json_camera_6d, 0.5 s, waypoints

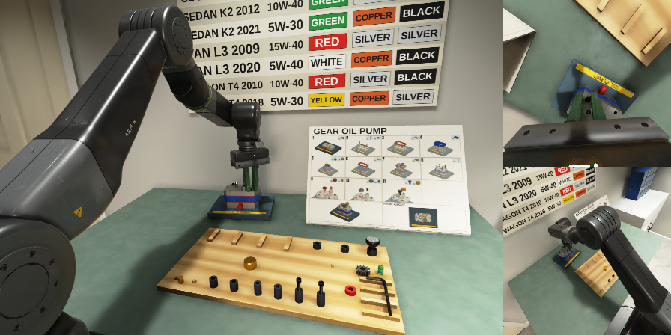R -1 61 913, 5 96 28, -91 16 -39, 14. Base. Camera 410, -5 -96 -28
{"arm": {"position": [-0.001, 0.061, 0.913], "rotation": [0.420, 0.234, -0.877, -0.906, 0.163, -0.390], "gripper": 0.014}, "base": [0.000, 0.000, 0.000]}

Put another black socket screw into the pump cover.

{"arm": {"position": [-0.002, 0.034, 0.900], "rotation": [0.423, 0.232, -0.876, -0.905, 0.162, -0.394], "gripper": 0.014}, "base": [0.000, -0.001, 0.001]}
